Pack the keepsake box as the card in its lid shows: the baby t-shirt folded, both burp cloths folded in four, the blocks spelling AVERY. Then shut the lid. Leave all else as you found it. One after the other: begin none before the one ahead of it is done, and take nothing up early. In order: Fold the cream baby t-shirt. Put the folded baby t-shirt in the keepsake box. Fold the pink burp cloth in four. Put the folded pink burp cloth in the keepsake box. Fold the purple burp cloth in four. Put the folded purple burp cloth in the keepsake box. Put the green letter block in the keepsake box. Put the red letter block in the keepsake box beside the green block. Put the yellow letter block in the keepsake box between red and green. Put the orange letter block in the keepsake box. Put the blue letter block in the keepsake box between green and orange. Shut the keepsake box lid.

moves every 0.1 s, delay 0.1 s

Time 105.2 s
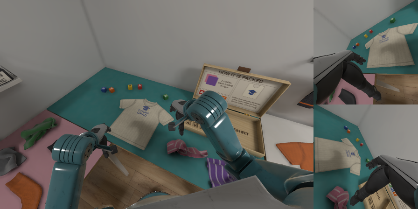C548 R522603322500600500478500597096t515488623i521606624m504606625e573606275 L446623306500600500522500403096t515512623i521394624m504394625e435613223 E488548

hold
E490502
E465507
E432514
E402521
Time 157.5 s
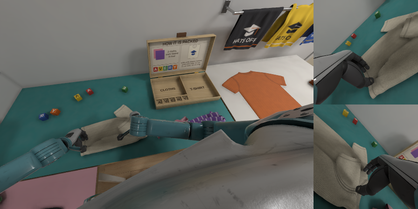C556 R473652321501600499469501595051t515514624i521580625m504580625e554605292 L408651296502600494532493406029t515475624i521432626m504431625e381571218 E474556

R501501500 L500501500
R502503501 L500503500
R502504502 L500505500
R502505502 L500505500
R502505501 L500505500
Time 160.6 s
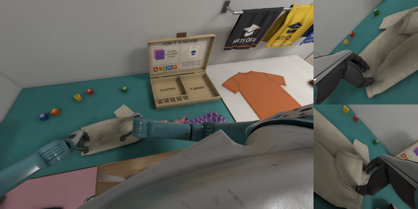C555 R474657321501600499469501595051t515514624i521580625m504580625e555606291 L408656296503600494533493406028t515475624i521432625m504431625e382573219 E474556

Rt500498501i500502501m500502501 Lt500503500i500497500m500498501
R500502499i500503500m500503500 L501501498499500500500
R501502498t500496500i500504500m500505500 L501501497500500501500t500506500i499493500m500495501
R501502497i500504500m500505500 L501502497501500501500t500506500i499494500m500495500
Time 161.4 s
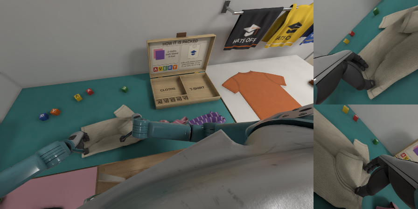C555 R474657320500600499470501595062t515509625i521586626m504585625e555606290 L409656294502600493533493406045t515483624i520423625m504424625e382573218 E474556

R501501498t501493499i501505499m500507500 L501502497501500500500t501507500i500492500m501492500
R500502499i500502500 L501501497501500501500t501506500
R500502499t500494500m500506500 L501501498t500503500i501492500m501493500
R501502499 L501501498501500500500t499500500m500495500
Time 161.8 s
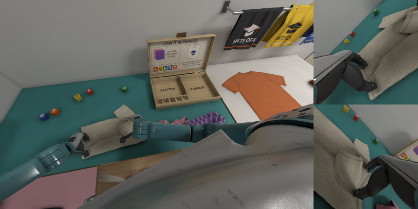C555 R474657320500600499470502595073t516503624i521591625m504591625e555606290 L409656293501600495533495406059t516490624i521416625m505416625e382574216 E474556

R501502498t500495500i500501500m500506500 L501501497t499502500i501493500m500493500
L501501497m499495500
R501501498t499496500i500502501m500506501 L501502498500500500500t500506500i500495499m499494500
R501502498 L500502498
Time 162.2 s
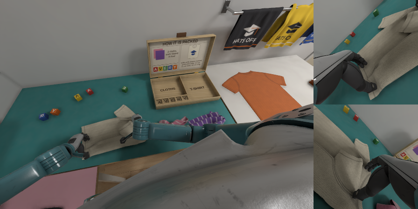C555 R475657319500600499470501595079t516499624i521592625m504594625e555606289 L410656292501600496533496406067t515492624i521410625m504410625e382574215 E474556

R501502498t499496500i500502501m500505501 L500501497500500500500t500508500i500495499m500494500
R501502498i500502500 L500501497i500497500
R501502498t500497500i500503500m500505500 L500501497500500500500t500508500i500497501m500495501
L501502497i500501501
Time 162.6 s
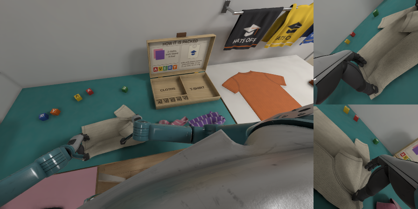C555 R475657318500600499470501595086t515495624i521595626m504597626e556606289 L410656291501600496533496406079t515499624i521405624m504405624e382574214 E474556

R501502498t500497500i500503500m500506500 L501502497501500500500t500503500i500500501m500495501
L501501497t500499500
R501502498t500497499i500503499m500506499 L501501497t500501500i500497500m500494500
Rm501504499 L501502497
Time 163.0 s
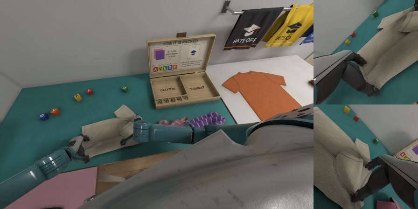C555 R475657317500600499470501595092t515492624i521598626m504602626e556607288 L410656289501600498533498406085t515503624i521404625m504401625e382574213 E474556

R501502499i500501500
Rt501499500m500501500 Lm500499500
Rm500499500
Rt501501501m500498501 Lm500501500
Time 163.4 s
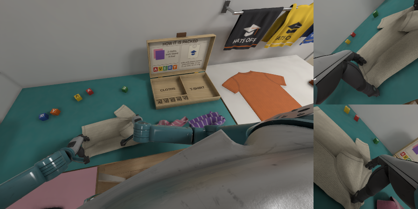C555 R475657317500600499470501595096t515491624i521600625m505604625e556607288 L411657289501600498533498406090t515504624i521402625m504398625e382574212 E474556

Rm500498501 Lm500502500
R500500500t501499500i500503500m500500501 L500500500t500502500i500498500m500499500
R500497500500499500500 L500497499500500500500
R500495500 L500494499m500500501
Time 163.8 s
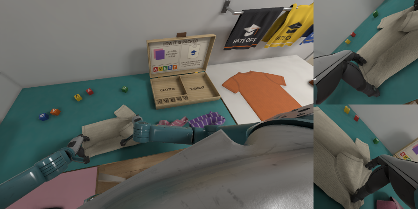C556 R475656317500600499469501595096t516492624i521602625m505603625e556607288 L411656289501600498533498406091t515506624i521401625m504398625e382574212 E474556

R500493500t499500500m499500500 L500493500501500501500
R500492500i500499500m500499500 L500493500m500502500
R500492500501500500500 L501493500
R501492500t500506500i500495500m500495500 L500492501t501494500i500507500m500505500
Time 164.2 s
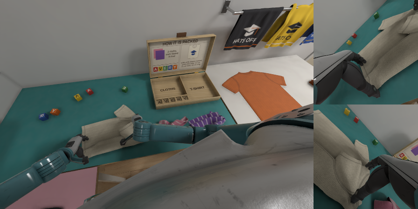C556 R475653317500600499469501595096t515491624i521602625m504603626e557607288 L411653288500600499533499406092t515507624i521400625m504399625e382573211 E474556

R502491500t500512500i500490500m500490500 L499492502t501488500i500512500m500509500
R502489500t500512500i500488500m500489500 L499491502t500488500i500513500m500512500
R502489500t500511500i500489500m500488500 L500490503t500489500i500512500m500512500
R502489500t500512500i500489500m500488500 L499490503t500488500i500513500m500512500
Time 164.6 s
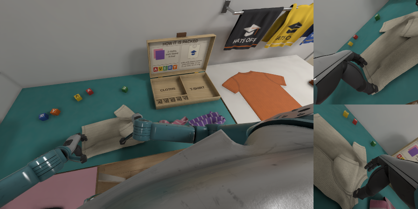C556 R476649316500600500469500595074t515503624i521591625m504593626e557606289 L411650289500600499533499406070t515495624i521412625m504410625e381572211 E474556

R502489500t500506500i500495500m500489500 L499491502t500488500i500512500m500512500
R502489500t500505500i500496500m500495500 L499491502t500489500i500506500m500512500
R502489500t500503500i500498500 L499490503t500492500i500505500m500505500
R502489499t501517498i500489499m500496499 L499490503t500498500i500503500m500505500
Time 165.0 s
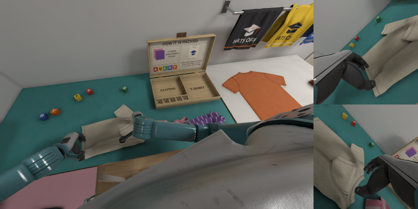C556 R477644316500600500469500595057t515511625i521583626m504582626e558606289 L410646290500600499533499406044t515482625i521424625m504424625e380570211 E474556

R502489499t500502500i500498500m500498500 L500491503t500498500
R502489500t500512498i500491499m500494499 L500491502t500497500i500503500
R502489500t499493500i500504500m500501500e501497506 L499490502t500499500i500501500
R502489500i500503500 L499490503t500495499i500503499m500502499
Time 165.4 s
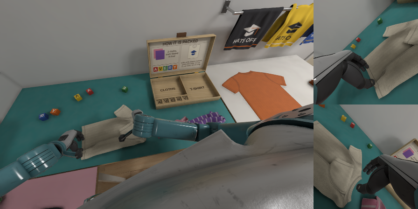C556 R478640316500600500469500595041t516521624i521576625m504578625e558606290 L410641291500600499533499406037t515479625i521428625m504427625e379568211 E474556

R503489500t500492501 L499491503t500500499i500499500m500501500
R502491500 L499493502t500501500
Lm500499501
Lm500499500
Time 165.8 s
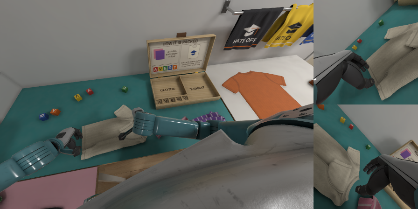C556 R479636316500600500469500595052t515513624i521580625m504580625e558605292 L410638292500600499533499406036t515478624i521428625m504428625e378567212 E474556

hold
hold
R503498505500499500500t500507500i500495500m500495500 L508502504t500498500i500501500m500501500
R507495511500497500500 L517505508500501500500t500494500i500503500m500502500e505508514
R508494514500497500500i500495500 L521506510t500498500i500502500e506509517
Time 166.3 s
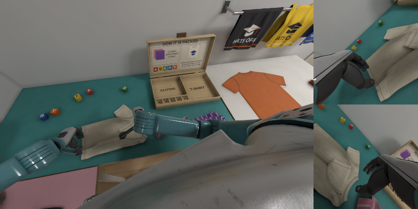C555 R480635318500600500468500595047t515516624i521578625m504578625e559605293 L412639294500600499533499406036t515479624i521428625m504428625e379568213 E474556

R508494514500497500500t500501500i500499500m500501500 L520505510t500497500i500502500
R507493513500497501500t500510498i500494499m500497499 L520505509500501500500t501491498i500506499m500504499
R508493513500497501500t500501500i500498500m500498500 L520506509t500499500i500501500m499500500
R508494513500497500500t500507499i500495500m500497500 L520506509t500493498i500504499m500503499
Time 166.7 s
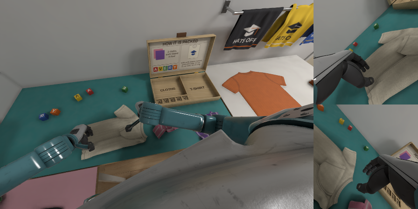C556 R483632323500600500463500593036t515523624i521573625m504575625e563603296 L421641298500600499531499405026t516472624i521432625m504431625e382572220 E474556

R507495513500497500500t501516496i500489498m500494499 L518506508500501499500t499504501i500499501m500501501
R506495513500498500500t500497500i500501500m500499500 L514507506
R505495513500498500500 L512508505
R504496513500498500500m500502501 L510509504499500500500
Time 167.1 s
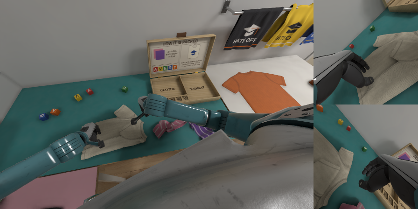C556 R486630329500600499460500591025t516529623i521568624m504571624e567600299 L428644301501600499531499405027t515474624i521432626m504432626e386577225 E474556

R504496513500498500500 L508510504
R503496511500497500500t500498501 L507509503
R503497511 L506509503
R502498511500498500500 L505508502
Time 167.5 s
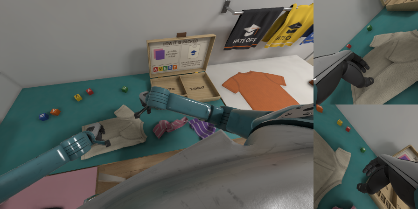C556 R487628334500600499456500590038t515520624i521573625m504573625e569598302 L431648302501600498531498405028t515475624i521432626m504432626e389580228 E474556

R501498510500497500500 L503508501e502502504
R501497508 L501508500
R501498508500498500500 L500507500
R500498508500498500500 L500507500
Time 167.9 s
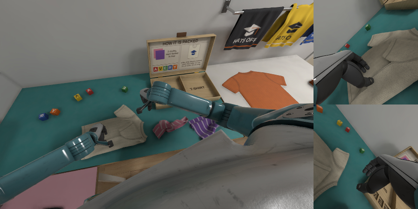C556 R488627338500600499453500589038t515520625i521573625m504573625e570596304 L432651303501600498531498405028t515475624i521432626m504432626e391581229 E474556

R500498507500498500500 L500507500
R500499505
R500500502500499500500
L500500500
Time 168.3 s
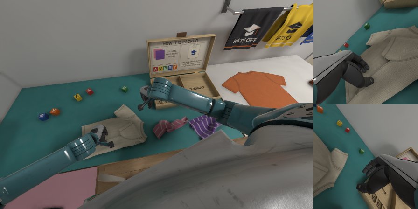C556 R488626341500600499451501587038t515520625i521573625m504573625e570595306 L432653303501600498531498405028t515475624i521432626m504432626e391582229 E474556

hold
R500500499 L500501500
L499503500
L500505500
R500500500 L500505500
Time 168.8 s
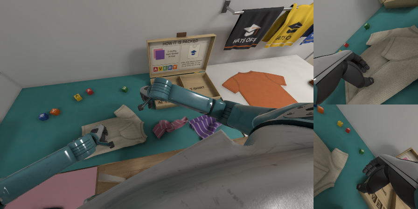C556 R488626341500600499451500587038t515520625i521573625m504573625e570595306 L432654303501600498531498405028t515475624i521432626m504432626e392582229 E474556

L500505500
L500506500
L500506500
L500506500
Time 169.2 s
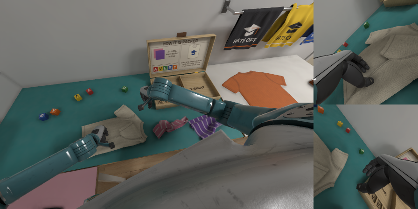C556 R488626341500600499451501587038t515520625i521573625m504573625e570595306 L432656303501600498531498405028t515475624i521432626m504432626e392583229 E474556

L500500500m500499500
Lt501499500i500498500
hold
Li500499500
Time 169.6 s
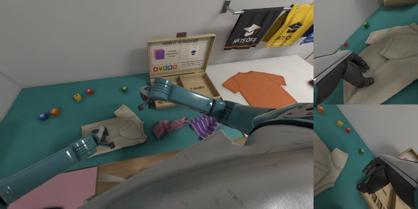C556 R488626341500600499451501587038t515520625i521573625m504573625e570595306 L432656303501600498531498405028t515475624i521432626m504432625e392583229 E474556

hold
hold
hold
L500501500499499500500
hold
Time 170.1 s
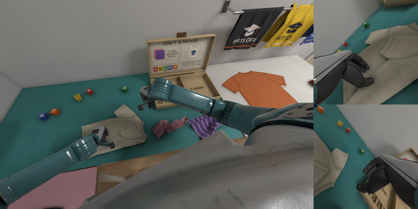C556 R488626341500600499451500587038t515520625i521573625m504573625e570595306 L432656303501600498531498405029t515475624i521431626m504432625e392583229 E474556

hold
L500502500
Lt501500500i500501500
L501501499t501502500i500498500m500497500
L501501498t501503500i500497500
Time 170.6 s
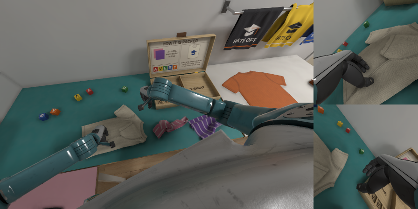C555 R488626341500600499451500587038t515520625i521573625m504573625e570595306 L432656303501600497532497405028t515475624i521432626m504432625e393583229 E474556

L501502497t501505500i500494500m500495500
L501502497t501506500m500495500
L501502497t501507500i500494500m500494500
L501501497t501508500i500494500m500494500
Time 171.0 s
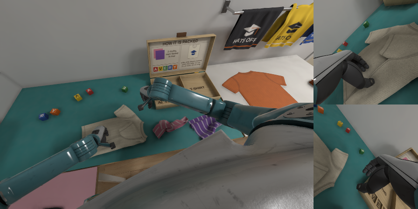C555 R488626341500600499451500587038t515520625i521573625m504573625e570595306 L433656302501600497532497405036t516478624i521427625m504427625e393584229 E474556

L501502496t500509500i500492499m500493500
L501502497t500508500i500492499m500493500
L501501497t500509500i500491500m500492500
L500501497
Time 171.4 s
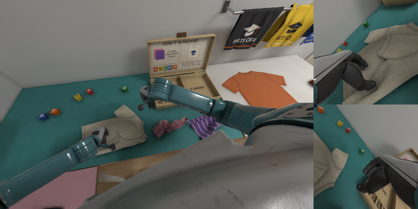C555 R488626341500600499451500587038t515520625i521573625m504573625e570595306 L433656301501600497532497405051t516486624i521420624m504421625e392584228 E474556

L500501497501500500500t500508500i500493500m500492500
L500502497
L500502497t499507500i499494500m500493501
L501501497
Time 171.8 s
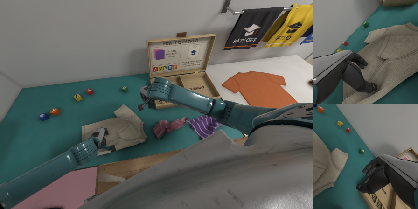C556 R488626341500600499451500587038t515520625i521573625m504573625e570595306 L433656300501600498531498405064t516492624i521413625m504414624e392584227 E474556

L501501497
Lt500495500i500504500m500500501
Lt501485500i501510501m500505500
Lt501478499i500515500m500508499
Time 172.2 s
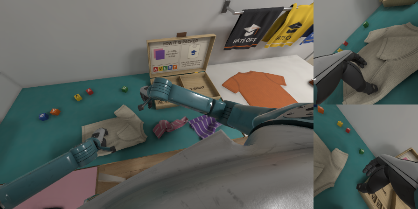C556 R488626341500600499451500587038t515520625i521573625m504573625e570595306 L434656299501600498532498405068t515494624i520412625m504411625e392584226 E474556

Lt501480498i500513499m500508499
Lt500488499i500509499m500507500
L499498500i500505499m500506500
L500494500t500500501i500503500m500505500
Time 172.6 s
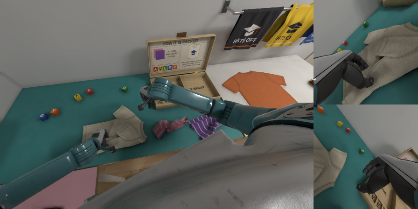C556 R488626341500600499451500587038t515520625i521573625m504573625e570595306 L434656299501600498532498405036t516474623i521426625m504421625e392584226 E474556

L500492500501500500500t500502500m500504500
L500492500t500502500
L498491501501501500500m500502500
L495490501t499506501i501497501m500499501
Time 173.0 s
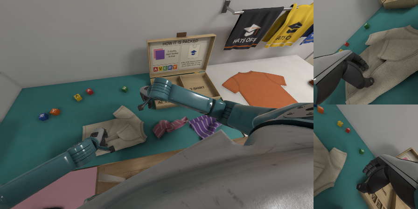C556 R488626341500600499451500587038t515520625i521573625m504573625e570595306 L434653299501600499531499405034t516475623i521428624m504426625e391583226 E474556

L489488502500501500500m500499501
L485485504500502500500
L481484505500503500500i500499500
L479483505500504500500t500501500
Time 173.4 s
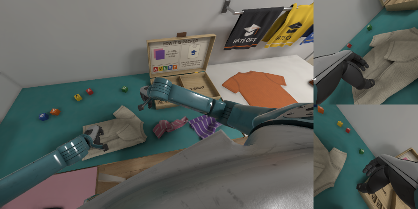C556 R488626341500600499451500587038t515520625i521573625m504573625e570595306 L428647300501600499529499404041t515481624i521425625m504425626e388580224 E474556

L477484504500503500500
L475486505500503500500t500497500i500503500m500503500
L473488505500503500500t501495500m500502500e488481495
L471490506500503500500t500498500i500502500m500502500
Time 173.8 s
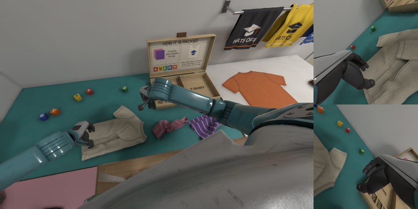C556 R488626341500600499451500587038t515520625i521573625m504573625e570595306 L418641302500600499524499403039t515480624i521426625m504426626e383573222 E474556

L470493506500504500500t500496499i500503499m500502499
L469494506500504500500t500501500i500501500m500501500
L468494505500504500500
L468494505500504500500
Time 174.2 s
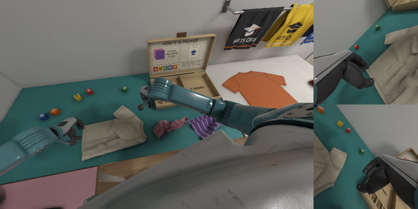C556 R488626341500600499451500587038t515520625i521573625m504573625e570595306 L405638304500600499518499402034t515477624i521429625m504428625e379565219 E474556

L469494506500503500500i500499500
L469494506500503500500
L468495506500504500500
L470495505501504500500
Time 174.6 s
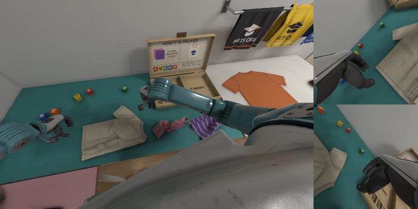C556 R488626341500600499451500587038t515520625i521573625m504573625e570595306 L391635307500600499513499401036t515478624i521428625m504428625e376560218 E474556

L482496503
L494499501
hold
hold
L500500500
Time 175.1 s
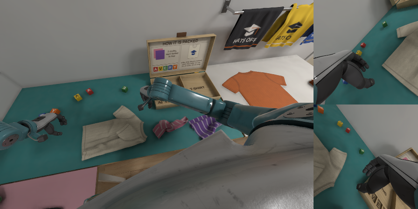C556 R488626341500600499451500587038t515520625i521573625m504573625e570595306 L385634308500600500510500401036t515478624i521428625m504428625e375558218 E474556

hold
R493502502t500506500i500496500m500495500 L502501503500499500500t500495500i500504500m500505500e500497505
R481506505500501500500 L506504507499497500500e503503509
R471510508500502500500t500506500i500496500m500495500 L509507510499495501500t500495500i500504500m500505500e505508511
R468510509500503500500i500496500m500497500 L510508511500494500500t500496500i500504500m500504500
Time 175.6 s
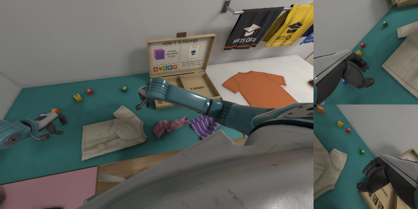C556 R484627342500600499451501587031t515524625i521570625m504570625e566596306 L386635309500600500512500401030t515475624i521431625m504431626e376558220 E474556

R469510509501503500500t500509498i500495499m500498499 L510507511500494500500t500496499m500502499
R469510509501503500500t500501500i500499500m500499500 L510506511500495500500t500499500i500501500m500501500
R470510509t500505499i500498500m500498500 L510506510500495501500t500497499i500502499m500502499
R472510508500502500500t500497501i500501501m500500501 L510507509500495501500t501491498i500506499m500504499
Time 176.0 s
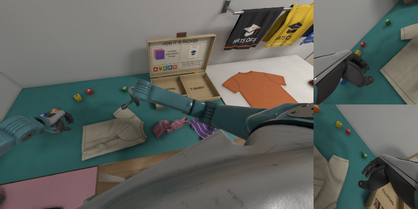C556 R471632346500600500455500589020t515531624i521566625m504566625e552596307 L390638314500600499521499402022t515471624i521434625m504435625e378562225 E474556

R474511506501503500500 L509507508500495500500t500499500i500501500m500501500
R477512505 L508508506501496500500t500495499i500504500m500501500
R480513504500502501500t500498500 L508508505501496500500t499506502i500497501m500498501
R482513504500502501500 L507508504500496500500t499505501
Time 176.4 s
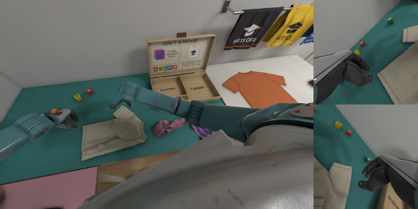C556 R459637349501600500458500591023t515528625i521567626m504566625e540595306 L394641317500600500527500404015t516467623i521437625m504437625e381566229 E474556

R483513503500502500500 L507508503500497500500
R483514503500502500500 L507508503500497500500t500502500m500499500
R483514502500503501500 L507508503500497500500
R485513502501503501500 L506509502500496500500
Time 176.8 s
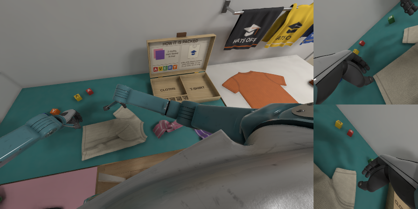C556 R452643350501600499461501592024t515527624i521567626m504566626e531593304 L397644319500600500533500405022t515472624i521435625m504435625e384569231 E474556

R489513502 L505509502
R493513501e491494502 L503510502
R496513501500500500500e495495504 L501512500
R499513501e496497502 L501513500
